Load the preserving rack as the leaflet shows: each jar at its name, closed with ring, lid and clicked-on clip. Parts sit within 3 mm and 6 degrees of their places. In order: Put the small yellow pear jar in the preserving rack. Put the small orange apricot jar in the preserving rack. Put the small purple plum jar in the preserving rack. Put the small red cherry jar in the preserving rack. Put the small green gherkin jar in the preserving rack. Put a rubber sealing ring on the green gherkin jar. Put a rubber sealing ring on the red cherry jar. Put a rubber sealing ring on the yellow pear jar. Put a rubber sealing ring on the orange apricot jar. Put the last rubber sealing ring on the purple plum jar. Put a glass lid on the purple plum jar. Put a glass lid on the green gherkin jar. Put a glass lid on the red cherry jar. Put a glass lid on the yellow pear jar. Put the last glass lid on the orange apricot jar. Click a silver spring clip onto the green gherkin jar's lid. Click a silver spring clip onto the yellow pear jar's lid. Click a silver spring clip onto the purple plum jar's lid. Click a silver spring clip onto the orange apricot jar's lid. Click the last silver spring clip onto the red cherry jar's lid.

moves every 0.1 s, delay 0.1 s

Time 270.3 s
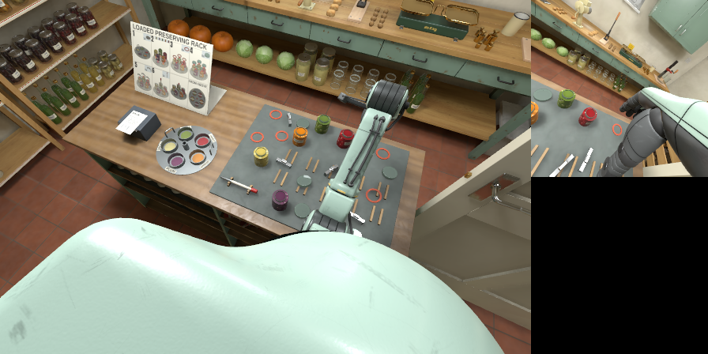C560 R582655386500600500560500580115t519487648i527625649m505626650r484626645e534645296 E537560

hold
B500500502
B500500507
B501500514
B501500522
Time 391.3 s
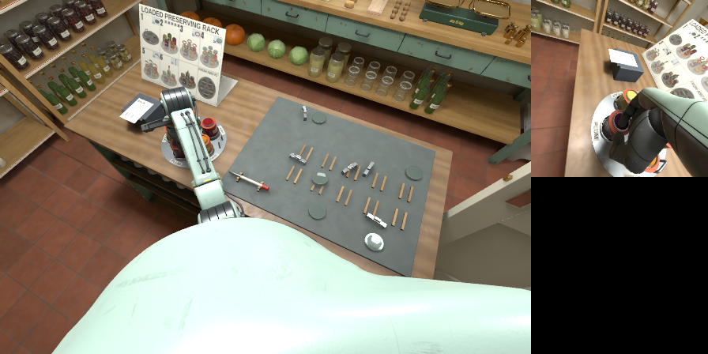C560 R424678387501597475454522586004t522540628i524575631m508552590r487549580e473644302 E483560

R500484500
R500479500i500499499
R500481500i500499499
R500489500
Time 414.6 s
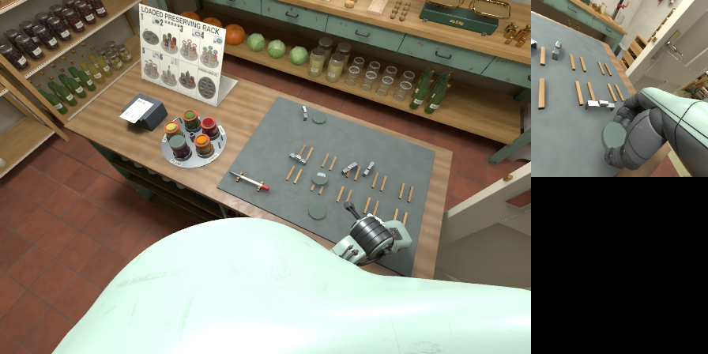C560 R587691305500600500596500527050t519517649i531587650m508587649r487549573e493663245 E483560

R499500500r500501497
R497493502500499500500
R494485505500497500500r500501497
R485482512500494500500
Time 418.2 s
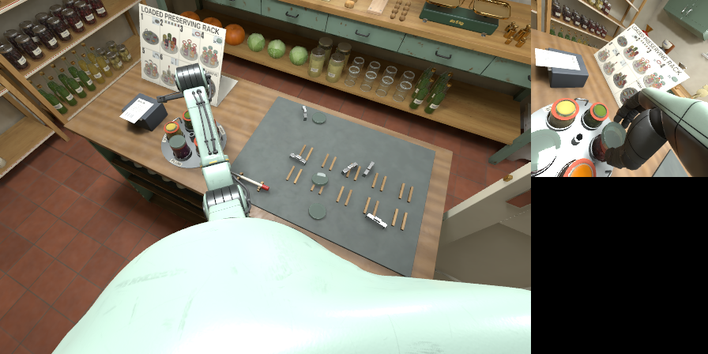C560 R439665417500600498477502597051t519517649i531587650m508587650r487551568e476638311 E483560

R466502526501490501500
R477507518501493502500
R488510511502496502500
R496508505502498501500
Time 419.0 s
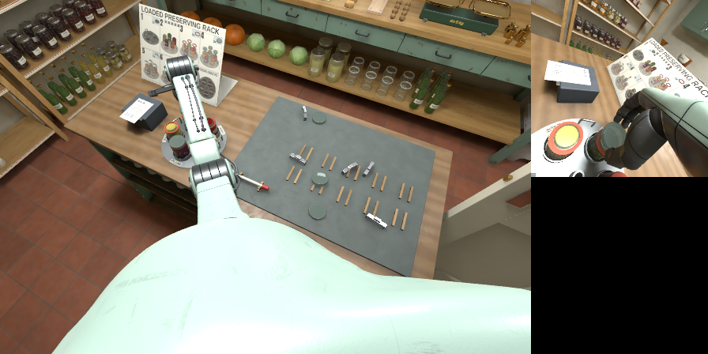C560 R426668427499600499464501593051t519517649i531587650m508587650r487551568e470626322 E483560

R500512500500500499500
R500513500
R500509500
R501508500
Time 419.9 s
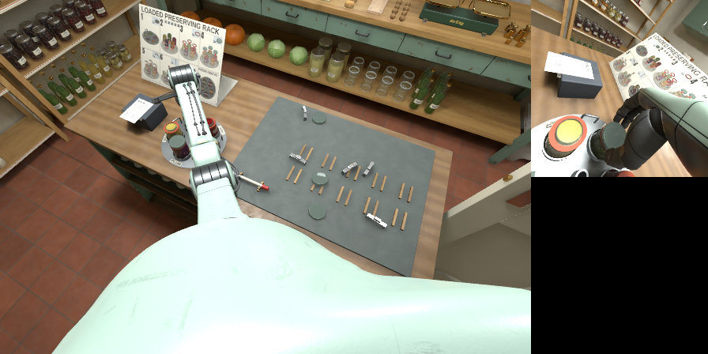C560 R426675428500600499464501593053t519515649i531588650m508588650r487551568e470627321 E483560

R500501500t500499500i500501500m500501500
Rt500497500i500503500m500503500
Rt500495500i500505500m500505500
Rt500497500r500500501
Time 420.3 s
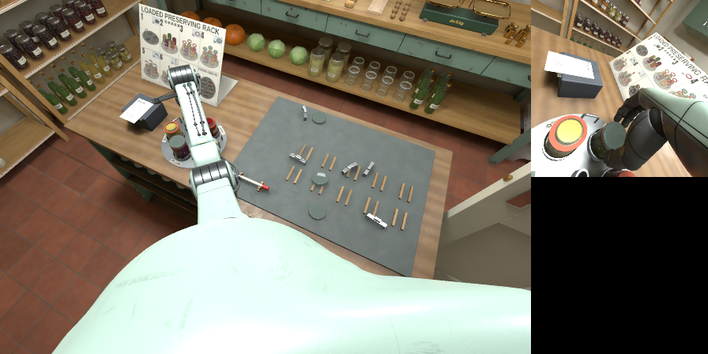C560 R426675427500600499464501593057t519514649i531590650m508590650r487550568e470627321 E483560

Rt500501500i500505500m500504500r500499506
Rt500504500r500497507
Rt500505500r500498508
Rr500499506
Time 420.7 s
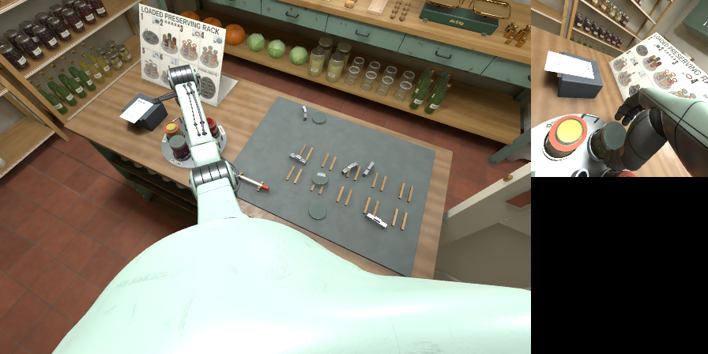C560 R426675427500600499464501593062t519514649i531595650m508595650r487548574e470627321 E483560

Ri500500499
hold
R500498500
R500491500
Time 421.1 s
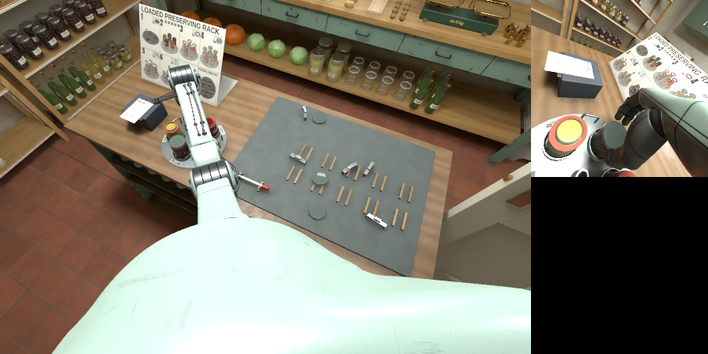C560 R426675427500600499464501593060t519516649i531595650m508595650r487548579e470627321 E483560

R503484500t500499500i500502500m500503500
R514483501500502500500t500495500i500506500m500506500r500500501
R527487502500505500500m500506500
R540493503500507500500
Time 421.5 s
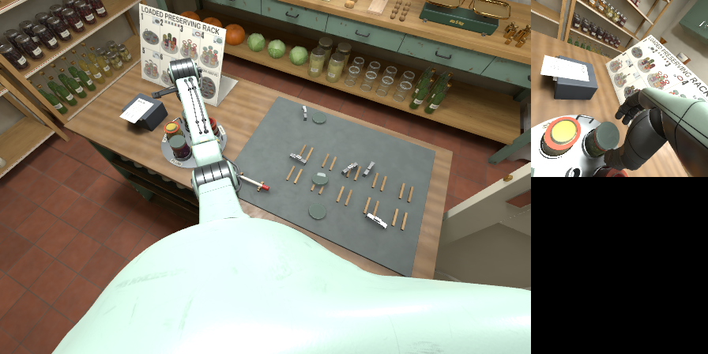C560 R430669428500600499466501594066t519514649i531599650m508599650r487548579e471627321 E483560

R548499504499508500500
R552502504499508500500
R552502503500508499500
R552504503500508499500
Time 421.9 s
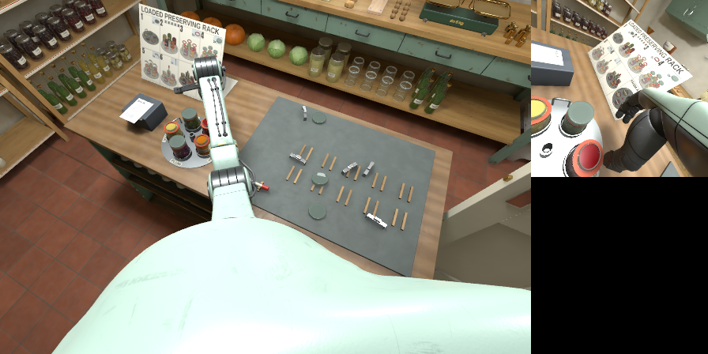C560 R451669429500600499477501597071t519511649i531601650m508601650r487548580e479631320 E483560

R551504504500508500500
R551505504500508500500
R551506503500508499500
R551506503500508499500
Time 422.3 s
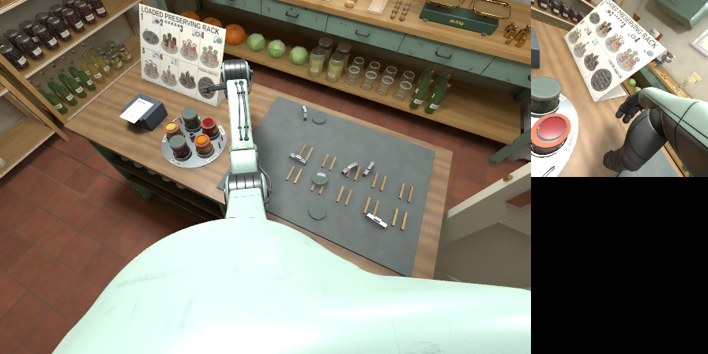C560 R474671431500600499489501599071t519511649i531601650m508601650r487548580e489634319 E483560

R551506504500508500500
R551506504500508500500
R551506503500509499500
R551506503500509499500
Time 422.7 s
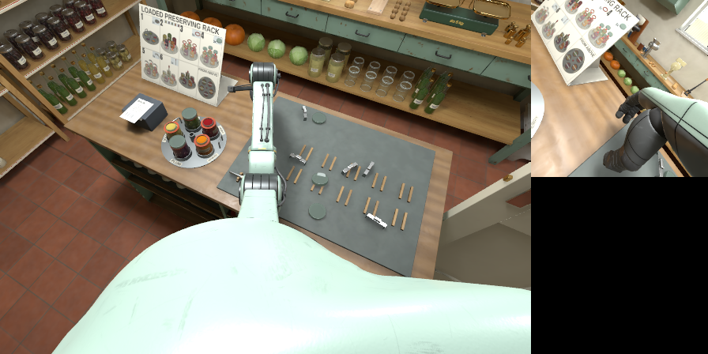C560 R496673432499600499501501600071t519511649i531601650m508601650r487548580e497635319 E483560

R551505504501508500500
R551505504501508500500
R551505503500508499500
R551504503500508499500
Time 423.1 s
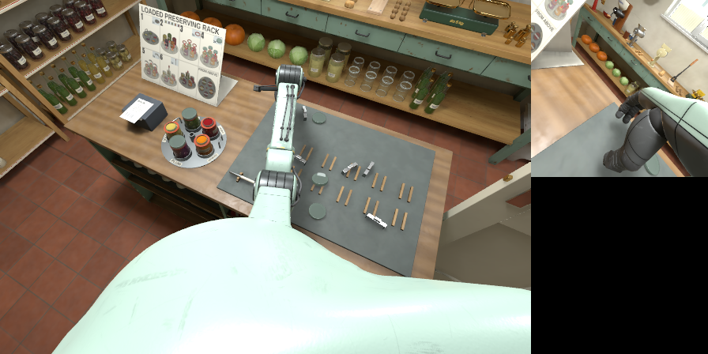C560 R519676434499600500514501599071t519511649i531601650m508601650r487548580e506633319 E483560

R551503503500508500500
R552502504501508500500
R550502503501508499500
R545502503500508499500
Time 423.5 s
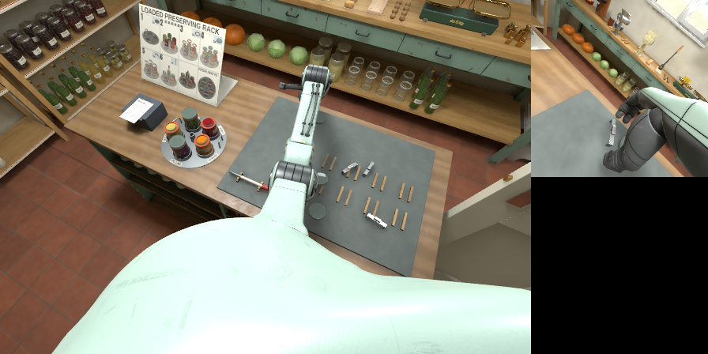C560 R542677435499600500526501596071t519511649i531601650m508601650r487548580e515629322 E483560

R538504503500506499500
R525508502501504499500
R513511500501503499500
R505508500
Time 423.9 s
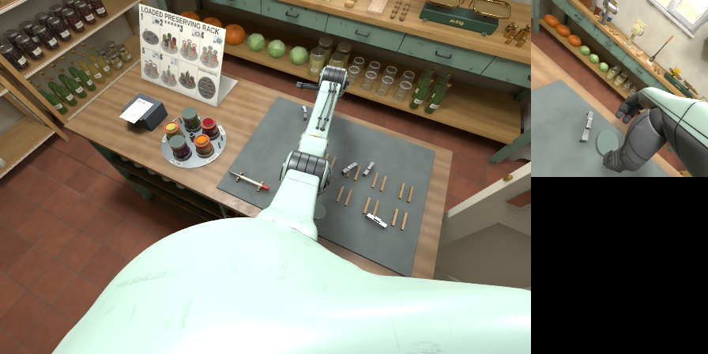C560 R555679436499600500534501594071t519511649i531601650m508601650r487548580e522623325 E483560

hold
hold
hold
R500507499t500502500i500497500m500498500
R500514499t501503500m500499500
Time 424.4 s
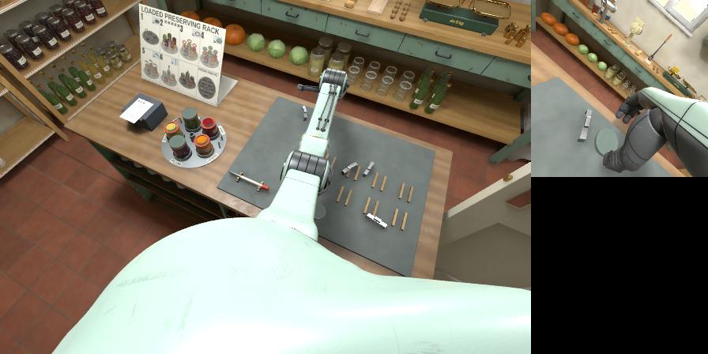C560 R557681436500600500535500594071t519511649i531601650m508601650r487548580e523623325 E483560

R500519499t501507500i499496501m500497500r500501498
R500519500t500501500i500499500m500499500r500501500
R500515499r500500501
R500509500i500501500
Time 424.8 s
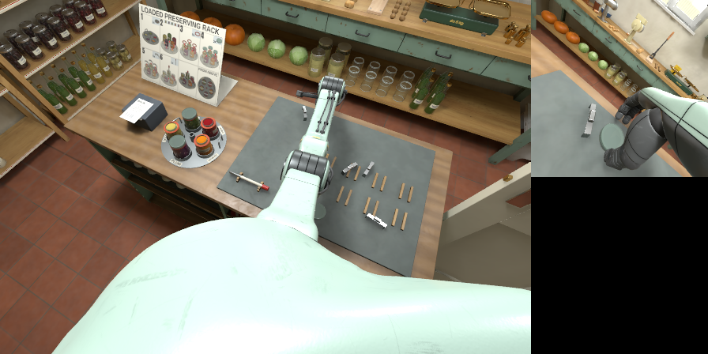C560 R557689436500600500535500594063t520516649i531598650m508599650r487549578e523622325 E483560

R500505500
hold
hold
Rt500502500i500498500m500498500
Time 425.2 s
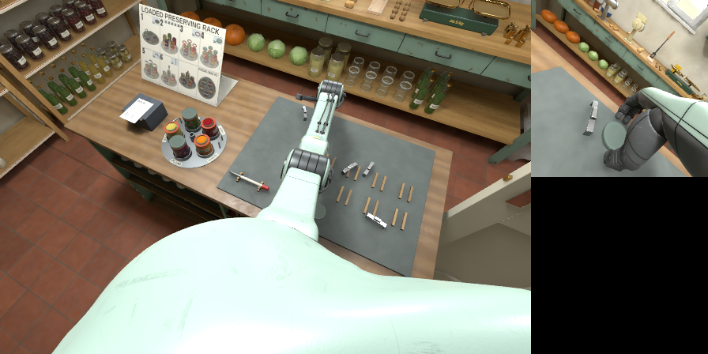C560 R557691436500600500535500594066t519514649i531599650m508599650r487548580e523622326 E483560

Rt500505500i500495500m500495500
hold
Ri500495500m500495500
Rt500505500i500495500m500495500
Ri500495500m500495500
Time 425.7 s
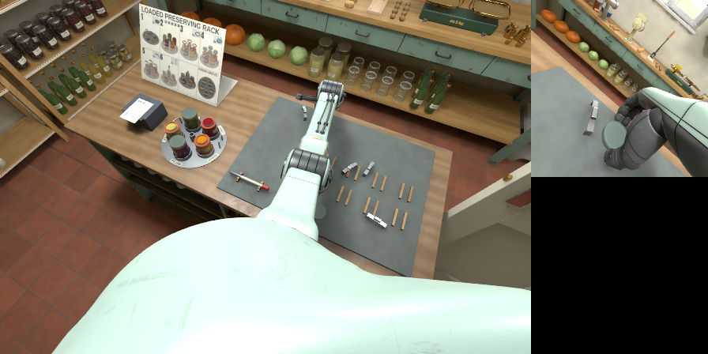C560 R557691436500600500535500594058t519516649i531593650m508593650r487548580e523622326 E483560

Ri500495500m500495500
Rt500505500i500495500m500495500
Rt500502500i500499500m500499500
Rt501507499i500498499m500499499r500500498
Rt501511499i499496499m500497499r500500496
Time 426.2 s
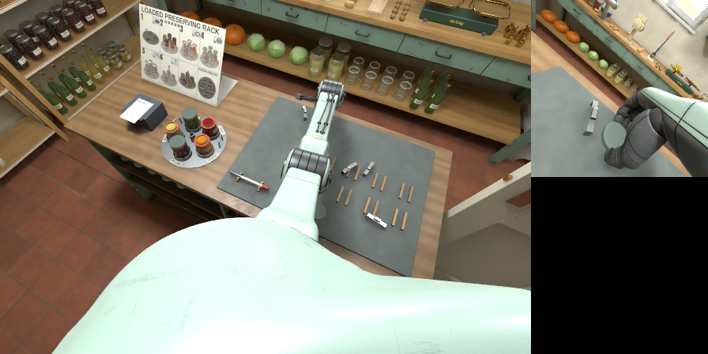C560 R557691436500600500535500594053t519517649i531589650m508589650r487548580e523622326 E483560

Rt501513498i499495499m500496499
Rm500495499r500500496
Rt501513499i500494500m500494499r500500497
Rr500500497
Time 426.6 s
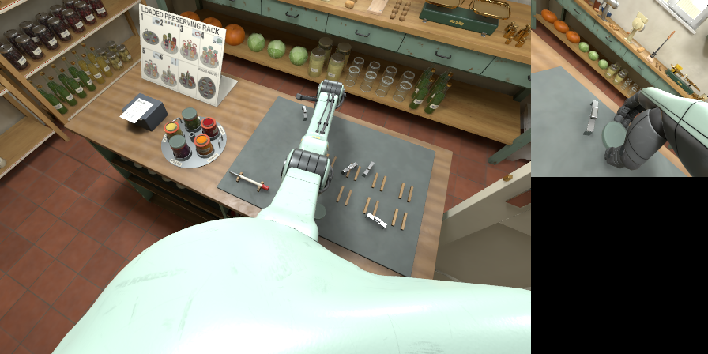C560 R557691436500600500535500594051t519518649i531589650m508589650r487548575e523622326 E483560

Ri500494499r500500497
hold
R499500499r500501497
R498492499
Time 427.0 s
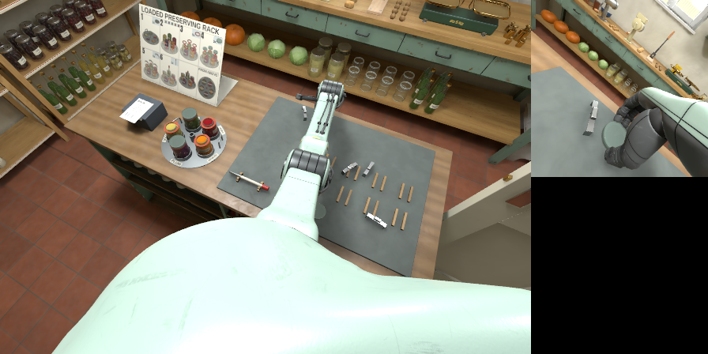C560 R557691436500600500535500594051t520518649i531588650m508588650r487548572e523622326 E483560

R495483498500498500500t500513498i499494499r500501497
R486477494500496500500
R475479489500495500500r500501498
R465484487500494501500
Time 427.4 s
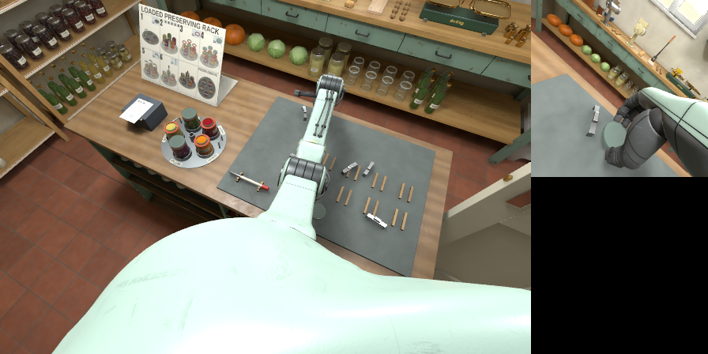C560 R552684434500600500531500595050t519519649i531588650m508588650r487550569e521626323 E483560

R457489487499493501500r499502499
R451494486499492501500
R447496487499491501500
R446496488499491501500
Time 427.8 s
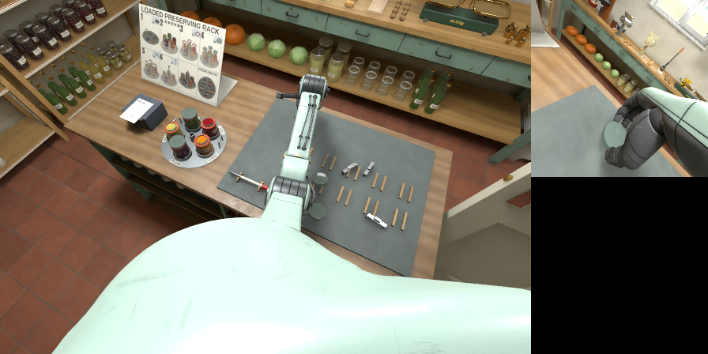C560 R533680428499600500521500598050t519519649i531588650m508588650r486552567e514635315 E483560

R446493490499492500500
R446491491499492501500
R444488493499491501500
R445486494500491501500
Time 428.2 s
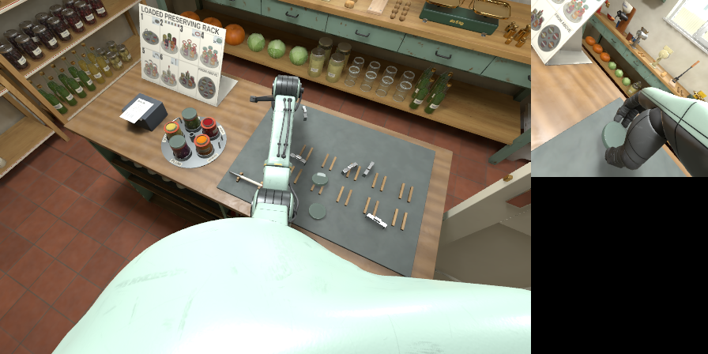C560 R510676424499600500509500600050t519519649i531588650m508588650r486552567e505641311 E483560

R445485495500491501500
R446485495499491501500
R446484496499492501500
R446486496499492501500
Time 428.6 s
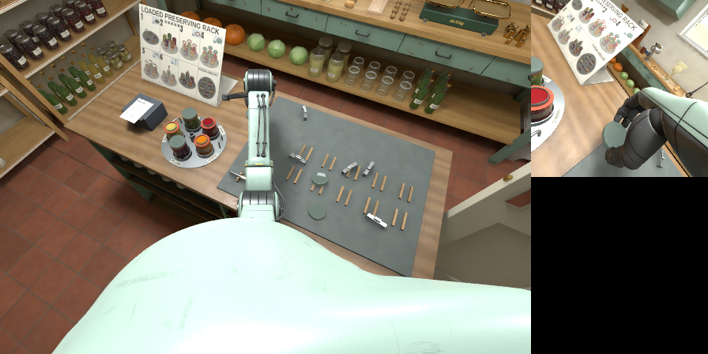C560 R486670421499600500495500600050t519519649i531588650m508588650r486552567e496642311 E483560

R445488495500491501500t502513498
R446490495500491501500
R446493494500492501500
R450497494500493501500
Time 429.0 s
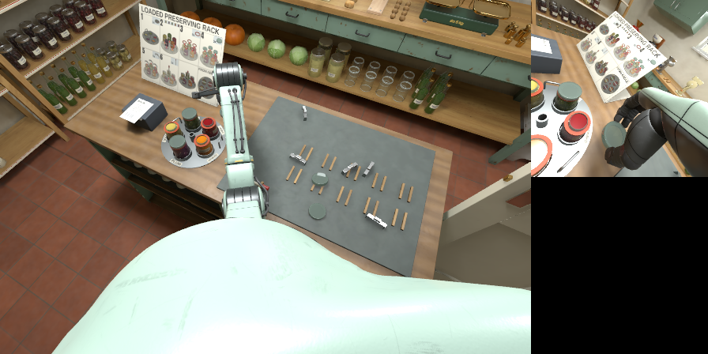C560 R462665420498600499482500598050t520519648i531588650m508588650r486552567e487640312 E483560

R458502494500494500500
R471508496500495500500
R484511498500496501500
R494508499
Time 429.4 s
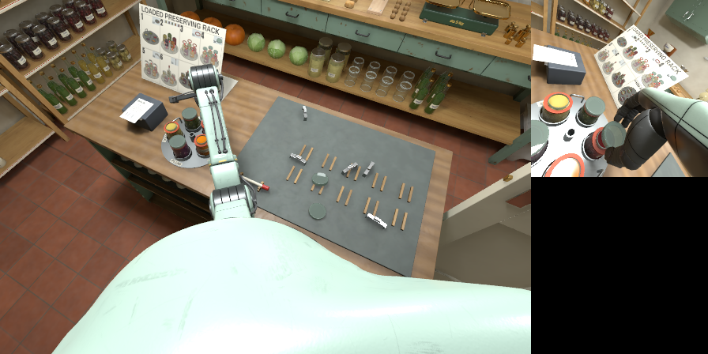C560 R446667417499600499474501597050t520519648i531588650m508588650r486552567e480639312 E483560

hold
hold
hold
R499506499500500499500
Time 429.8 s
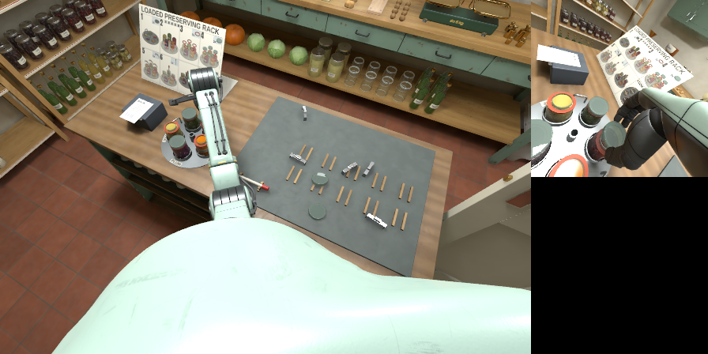C560 R445668417498600499473500596050t520519648i531588650m508588650r486552567e480639311 E483560

R500513499500500498500
R500513499500500498500
R500510500
R500508500
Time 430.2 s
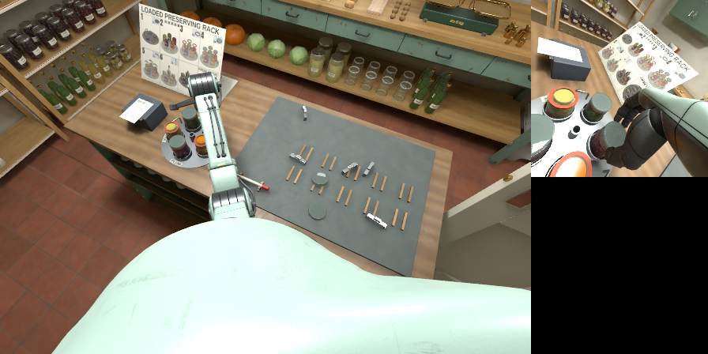C560 R445673417500600499473501596050t520519648i531588650m508588650r486552567e480640310 E483560

R501508500t500509499i499495499m500495498
Rt500503500i500498500m500498500
R500501500t500499500i500501500m500501500
hold
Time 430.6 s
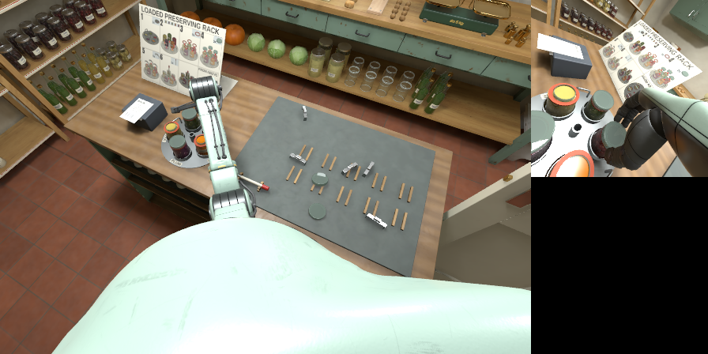C560 R445675417500600499473501596052t520517649i531589650m509589650r486552567e480640310 E483560

Ri500501500m500501500
Rt500499500i500501500m500501500
Rt500497500i500503500m500503500
Rt500496500i500504500m500504500
Rt500498500r500499501
Rt500501500i500503500m500503500r500498506
Rt500503500
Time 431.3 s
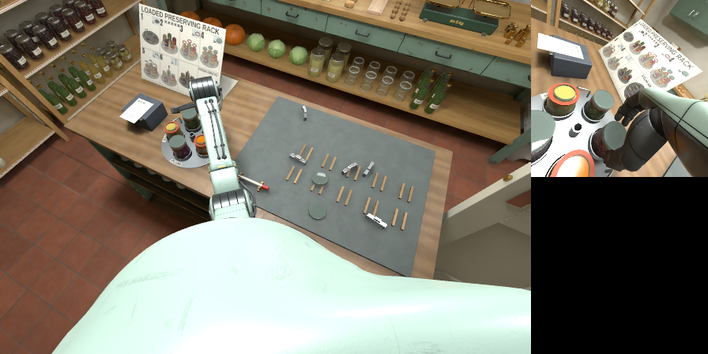C560 R445675417500600499473501596061t520514649i531594650m509594650r486551568e480641310 E483560

Rr501499506
Rr501499506
Rr500499506
Rr500499504
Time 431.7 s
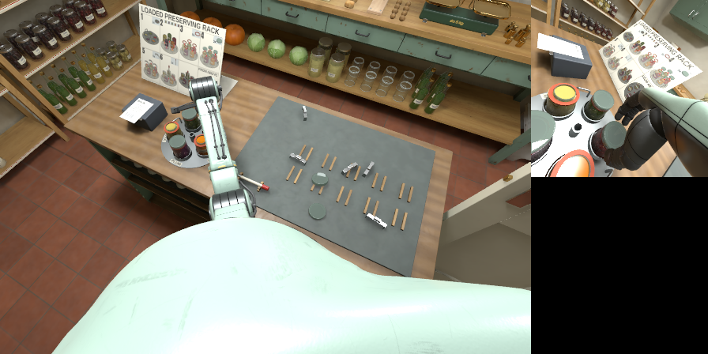C560 R445675417500600499473501596060t520516649i531595650m509595650r487549576e480641310 E483560

R500498500
R500491500
R502484498500501500500t500499500i499502500m500502500
R510483491500504500500t500495500i499505500m500505500
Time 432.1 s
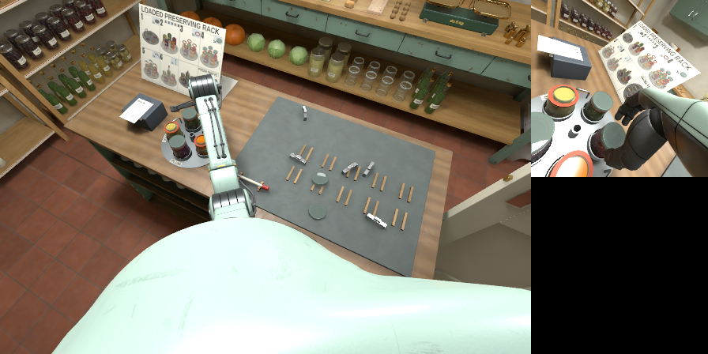C560 R445673417500600499473501596060t520516649i531595650m509595650r487548579e480640310 E483560

R520487482500507500500t500494500i500506500m500506500
R530493474500509500500
R537499468499511500500r500500501
R539503466499512500500
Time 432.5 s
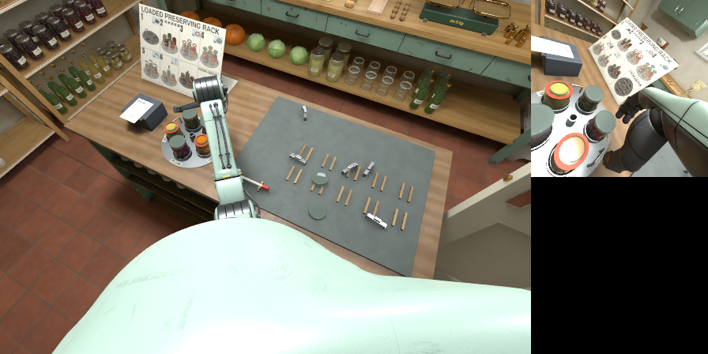C560 R455668408500600500484500599071t520511649i531601650m509601650r487548579e483645304 E483560

R539504466499512499500
R539505465499511499500
R540505466499511499500
R539506466499512499500
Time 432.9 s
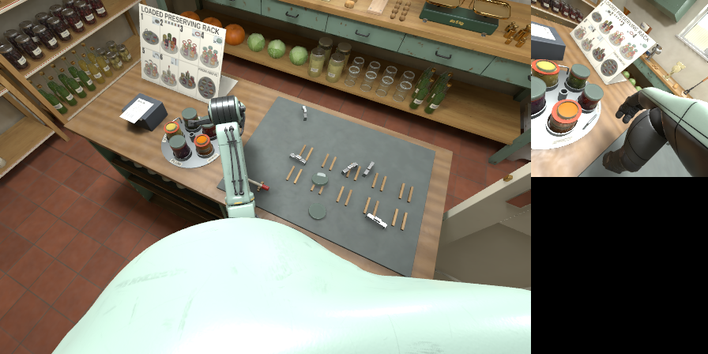C560 R472669393500600500502500600072t520510649i531601650m509601650r487548580e489653291 E483560

R539506466499512499500
R539507466499512500500
R539507466499512500500
R540507466499512499500
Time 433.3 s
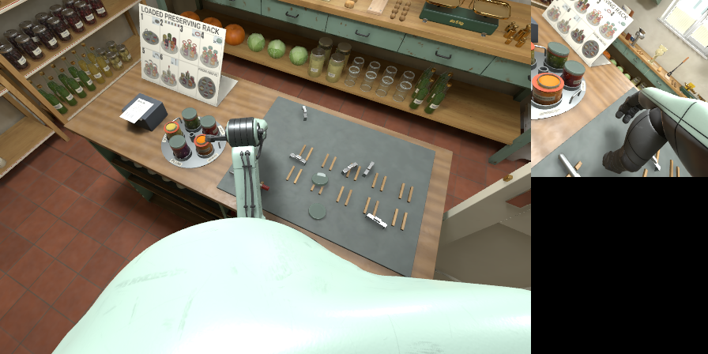C560 R489672378499600500520500598072t520510649i531601650m509601650r487548580e494659276 E483560

R540507466499512499500
R539507465499512499500
R539507465499512499500
R539507466499512499500
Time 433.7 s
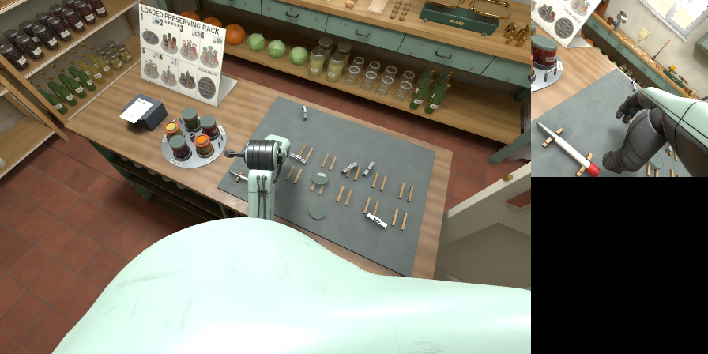C560 R506674363500600500537500593072t520510649i531601650m509601650r487548580e497662262 E483560

R539506466499512500500
R540505466499512500500
R540504466499512499500
R539503466499512499500
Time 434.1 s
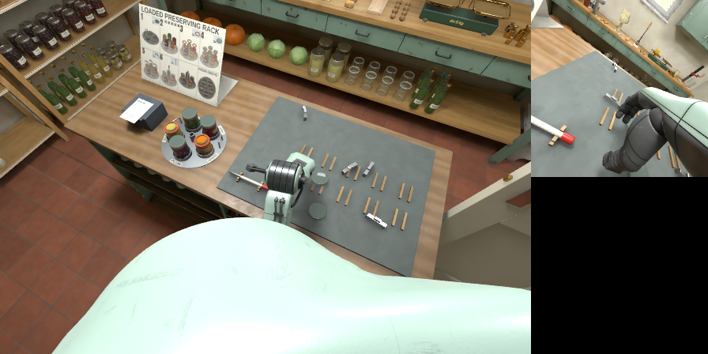C560 R524676349499600500553501585072t520510649i531601650m509601650r487548580e497663249 E483560

R538503466500511499500
R535504469500510499500
R530505474499509499500
R520509483499507499500
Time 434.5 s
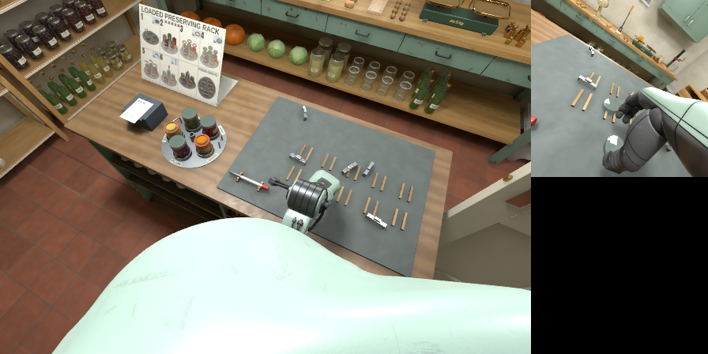C560 R539678335499600501566500575072t520510649i531601650m509601650r487548580e493663241 E483560

R511512491499505499500
R505509496
hold
hold
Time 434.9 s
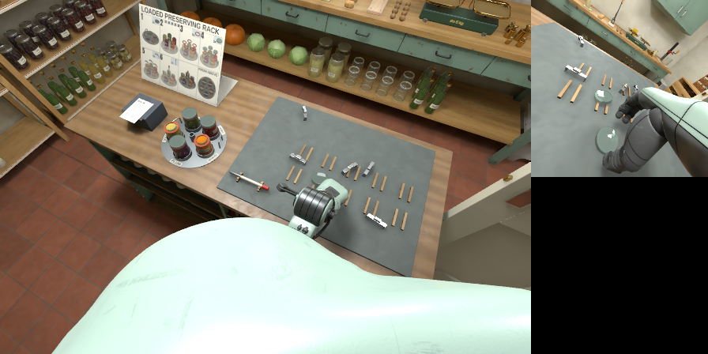C560 R544681331499600500570501571072t520510649i531601650m509601650r487548580e491662238 E483560

hold
R500507501t500502500m500499500
R501514501t500506500i500498500m500497500r500500499
R501519501t500502500m500498500
R501520501t500503500
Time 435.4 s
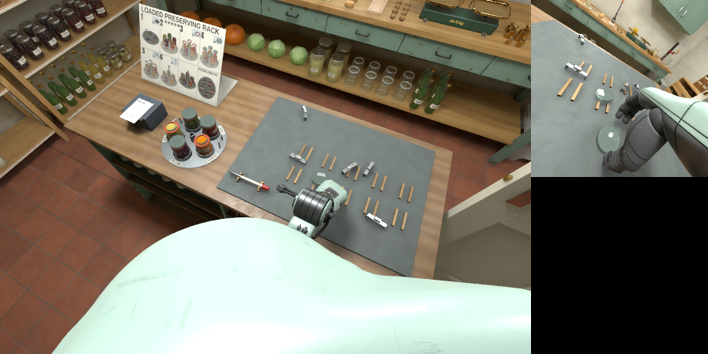C560 R544684331500600500570501571069t520512649i531601650m509600650r487548580e491662237 E483560

R500517500t500499500i500499500
R500511500r500500501
R500505500
hold
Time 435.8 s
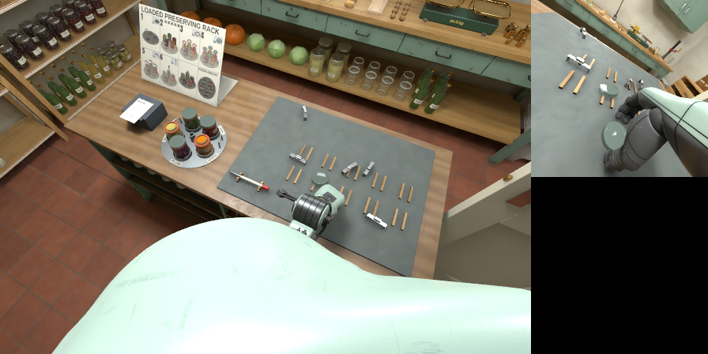C560 R544691332500600500570500571066t520514649i531599650m509599650r487548579e490662235 E483560

hold
Rt500502500i500498500m500498500
Rt500505500i500495500m500495500
hold
Rt500505500i500495500m500495500
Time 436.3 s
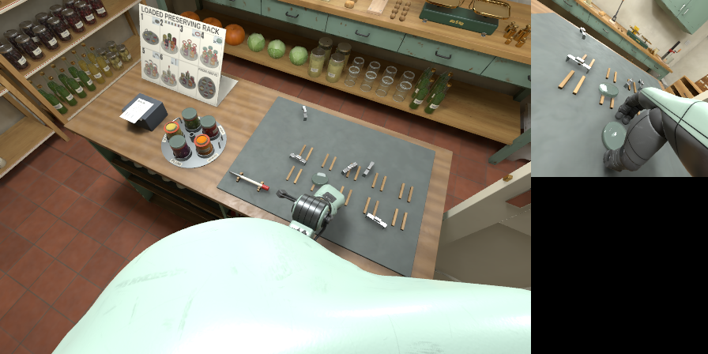C560 R544691332500600500570500571064t520514649i531598650m509597650r487548580e489662234 E483560

Rt500504500i500495500m500495500
Rt500504500i500495500m500495500
Rt500504500i500495500m500495500
Rt500505500i500495500m500499500
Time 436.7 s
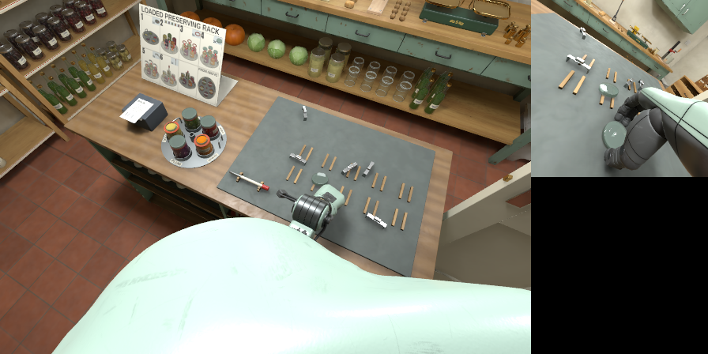C560 R544691332500600500570500571056t520517649i531593650m508591650r487548580e489662234 E483560

Rt499500500i500495500m500501500
Ri500494500
Rt500503500i499498500m500498500
Rt501509499i499497499m500496499r500500498
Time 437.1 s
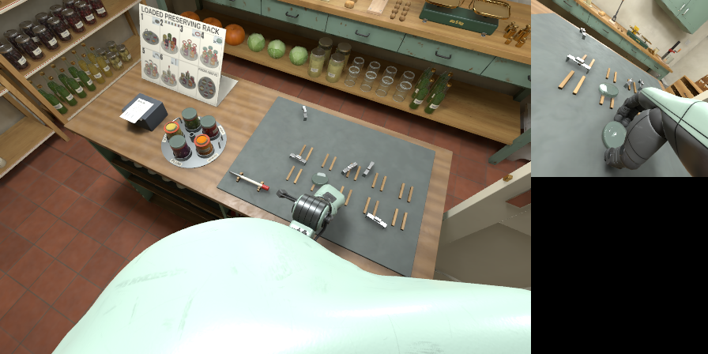C560 R544691332500600500570500571054t519517649i531590650m509591650r487548580e489662234 E483560

Rt501513499i499496499m499494499r500500496
Rt501513499i499495499
Rt501513499i499494499m500494499r500500496
Ri500493499r500500497
